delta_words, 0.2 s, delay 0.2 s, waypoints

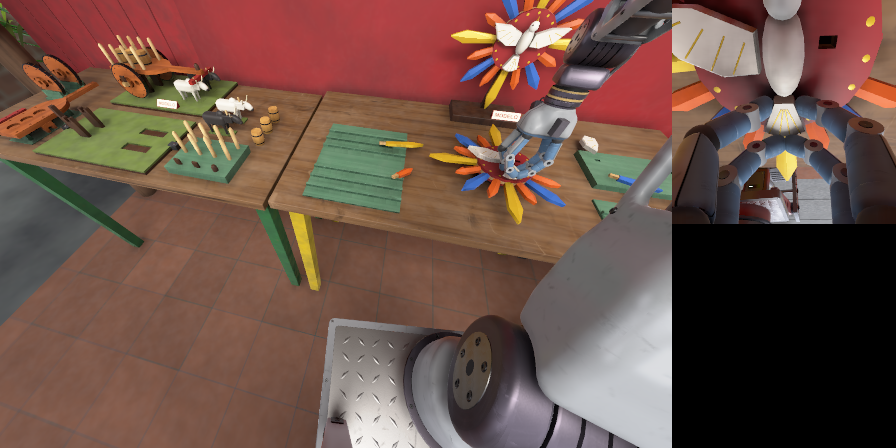R 442 383 424, -5 98 -19, 97 1 -23, 16, tips 19 -15 147, 18 17 147, -18 6 143, -18 -5 143. Base. Camera 1299, 0 83 56, 100 0 0

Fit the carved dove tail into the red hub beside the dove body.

R right 0 tipaway 0 open 2t500499500i500501500m500501500r500499500 B500500500
